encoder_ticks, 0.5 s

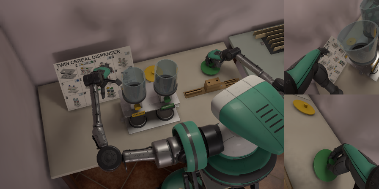R joints 51 32 -52 61 62 -46 -14, 627 -201 799, 0 1 -100, 87 49 0, 14, tips 15 33 124, 22 62 125, 4 62 125, -13 58 122, -28 60 109. L joints -12 92 30 97 104 -68 -18, 469 442 1124, 0 1 -100, -90 43 0, 96, tips 15 26 115, 21 -120 115, 4 -120 116, -12 -121 113, -28 -116 93. Torso joints 302. Base. Camera -394 487 2464, 49 -12 -86, -28 -96 -2
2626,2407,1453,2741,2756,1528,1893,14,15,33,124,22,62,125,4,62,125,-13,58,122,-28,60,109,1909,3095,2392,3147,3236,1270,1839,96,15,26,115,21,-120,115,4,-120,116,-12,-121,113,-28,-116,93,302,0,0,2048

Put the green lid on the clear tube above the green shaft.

2679,2466,1454,2928,2742,1397,1996,0,16,44,121,21,54,123,4,59,124,-13,57,122,-27,59,109,1910,3096,2393,3147,3236,1268,1839,96,15,26,115,21,-120,115,4,-120,116,-12,-121,113,-28,-117,92,301,0,0,2048
